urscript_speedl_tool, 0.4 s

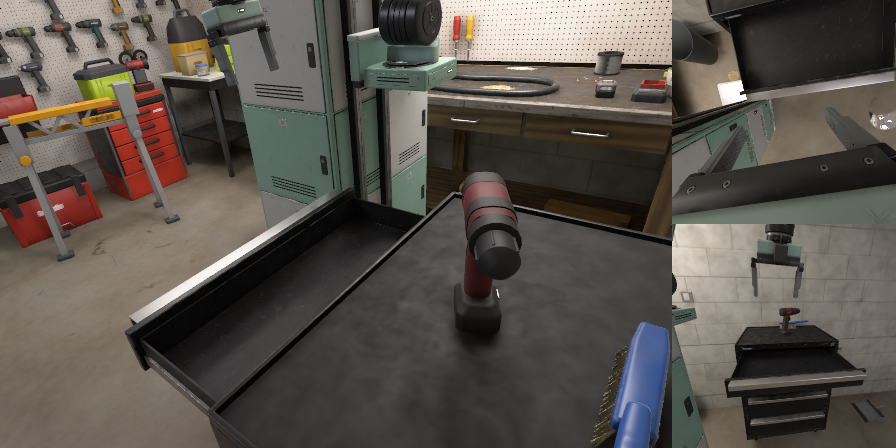R -178 132 864, 18 98 -8, -56 4 -82, 110. Camera 1396, -5 50 87, 100 9 0

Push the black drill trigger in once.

speedl(in_tool([0.194, 0.115, 0.112, 0.16, 0.63, -0.20]), a=5)
rq_move(56)
